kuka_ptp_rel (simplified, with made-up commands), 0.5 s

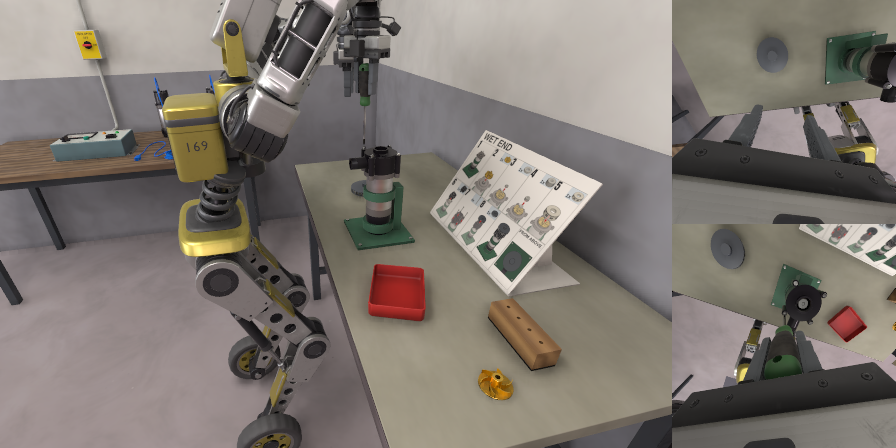R joints 149 10 -118 90 -32 83 35, 356 -7 408, 0 0 -100, 45 -89 0, 33. L joints 131 48 -104 104 120 -100 28, 392 210 367, 0 -1 -100, -45 -89 1, 58. Torso joints 370. Base. Camera -27 -910 565, 27 83 -49, 95 -32 -2

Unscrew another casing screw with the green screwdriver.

R: PTP_REL {A1 0.78, A2 -0.37, A3 -1.50, A4 -0.18, A5 1.08, A6 -0.30, A7 60.44}
R: GRIP(22.7)
L: PTP_REL {A1 -0.05, A2 -0.08, A3 -0.01, A4 -0.13, A5 -0.01, A6 -0.01, A7 -0.06}
